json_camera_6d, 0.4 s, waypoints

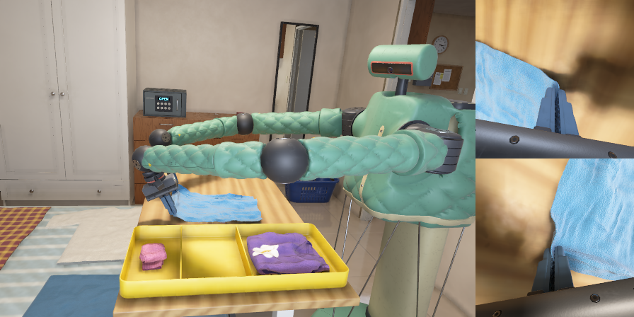R -255 121 1344, 30 95 10, 62 -11 -78, 3. L -230 182 1142, 36 87 32, -92 39 -3, 3. Base. Camera 546, 7 -96 -28
{"right": {"position": [-0.255, 0.121, 1.344], "rotation": [0.725, -0.293, 0.623, 0.622, -0.111, -0.775], "gripper": 0.003}, "left": {"position": [-0.230, 0.182, 1.142], "rotation": [0.150, 0.288, -0.946, -0.921, 0.389, -0.028], "gripper": 0.003}, "base": [0.000, 0.000, 0.000]}

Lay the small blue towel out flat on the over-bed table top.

{"right": {"position": [-0.267, 0.133, 1.347], "rotation": [0.725, -0.299, 0.621, 0.620, -0.111, -0.777], "gripper": 0.005}, "left": {"position": [-0.252, 0.198, 1.143], "rotation": [0.150, 0.283, -0.947, -0.913, 0.407, -0.023], "gripper": 0.003}, "base": [0.000, 0.000, 0.000]}
